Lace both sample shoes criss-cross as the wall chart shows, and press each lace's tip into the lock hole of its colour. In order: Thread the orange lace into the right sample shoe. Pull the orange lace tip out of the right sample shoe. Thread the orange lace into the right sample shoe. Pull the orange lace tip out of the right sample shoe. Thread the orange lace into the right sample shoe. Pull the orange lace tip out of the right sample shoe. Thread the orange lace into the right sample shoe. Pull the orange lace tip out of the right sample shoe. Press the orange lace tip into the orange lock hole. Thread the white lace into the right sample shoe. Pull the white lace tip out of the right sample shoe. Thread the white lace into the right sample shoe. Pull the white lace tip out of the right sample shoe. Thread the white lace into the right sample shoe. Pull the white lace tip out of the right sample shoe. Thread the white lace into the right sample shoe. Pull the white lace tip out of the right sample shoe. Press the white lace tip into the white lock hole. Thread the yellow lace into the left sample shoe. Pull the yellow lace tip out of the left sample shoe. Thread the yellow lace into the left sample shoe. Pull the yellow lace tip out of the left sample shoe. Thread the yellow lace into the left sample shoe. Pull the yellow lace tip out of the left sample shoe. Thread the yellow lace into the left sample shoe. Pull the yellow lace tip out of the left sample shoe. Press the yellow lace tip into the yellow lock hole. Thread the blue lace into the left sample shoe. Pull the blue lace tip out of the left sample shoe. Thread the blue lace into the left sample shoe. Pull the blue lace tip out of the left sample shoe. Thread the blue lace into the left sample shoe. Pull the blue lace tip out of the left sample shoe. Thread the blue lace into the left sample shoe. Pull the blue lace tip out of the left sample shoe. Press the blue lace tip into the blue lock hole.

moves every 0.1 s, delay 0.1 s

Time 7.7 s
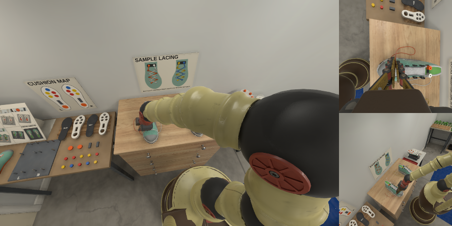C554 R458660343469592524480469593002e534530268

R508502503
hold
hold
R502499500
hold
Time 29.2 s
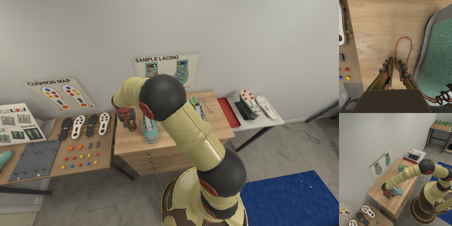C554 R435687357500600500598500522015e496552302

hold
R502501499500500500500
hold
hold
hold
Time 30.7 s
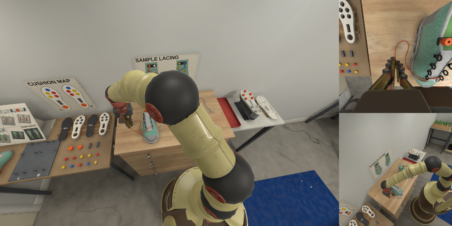C554 R433667353500600501598500521002e502543294

R493454483
R493455483499502500500
R493455483
R493455483499501500500
R493455484499502500500
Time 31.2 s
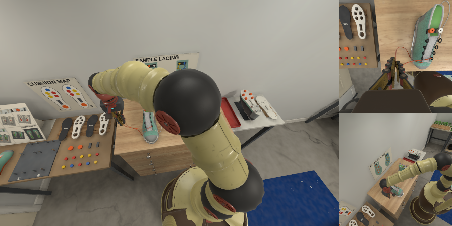C554 R429644345500600500598500518002e508536285

R495458484
R498463484500501500500
R507478486500501499500
R515491489
R519502492
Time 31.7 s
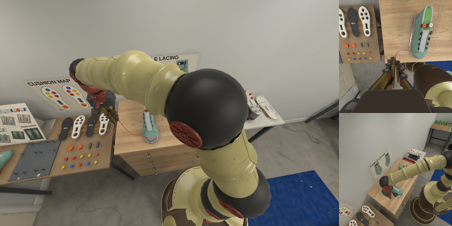C554 R430630338501600500599499516002e513532279

R519506493
R517510494
R513513495
R508516498
R503516502
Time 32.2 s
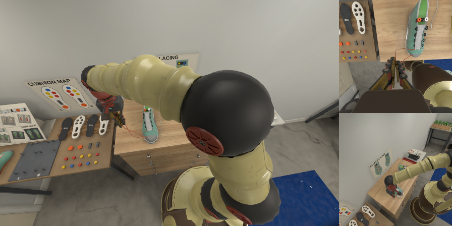C554 R436636336501600500599499516002e516531278

R501515505
R500514507
R500513508
R500513510
R500515514
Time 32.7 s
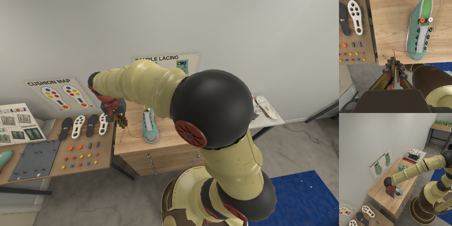C554 R436644340501600500599499516002e513533281

R499518518
R498520521
R498520522
R498520521
R498519521
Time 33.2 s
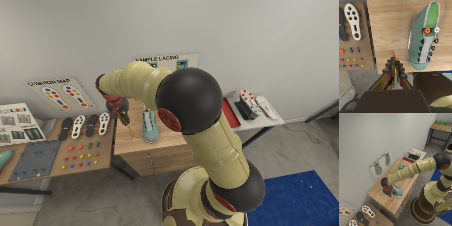C554 R434654351501600499599499516002e507539290

R498519521
R498519521
R499520521
R498520521
R498519521
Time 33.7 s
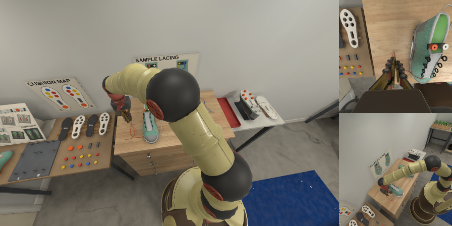C554 R433665362501600499599499516002e500546299

R498519521
R498519522
R498520521
R498520521
R498520521
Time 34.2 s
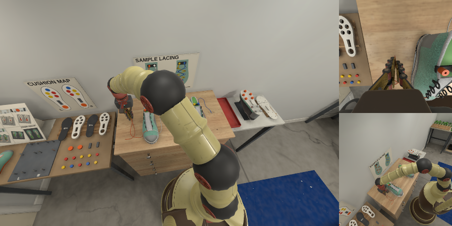C554 R431676373501600499599499516002e495554308

R498518521
R498516521
R498513519
R499510516501500501516
R500505509
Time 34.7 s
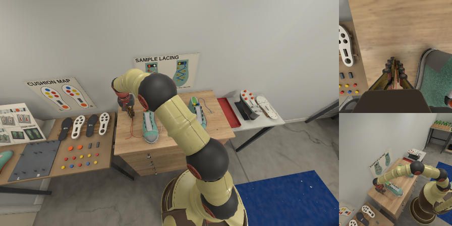C554 R429685384501600499599499516002e491562316

R501500503
hold
hold
hold
hold
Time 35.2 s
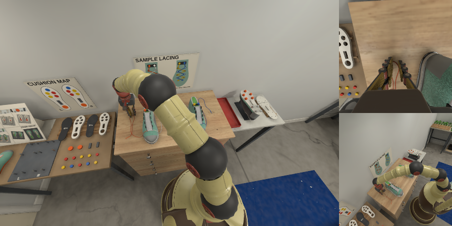C554 R429685385500600500599500516018e491563317

hold
R501496499
R502485497
R502474493
R504470484
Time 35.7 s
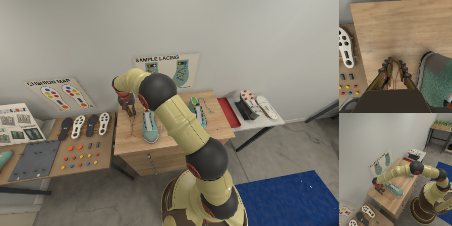C554 R429681384500600500599500516018e493560315

R505475473
R507486461
R508495454
R510501451
R509501453
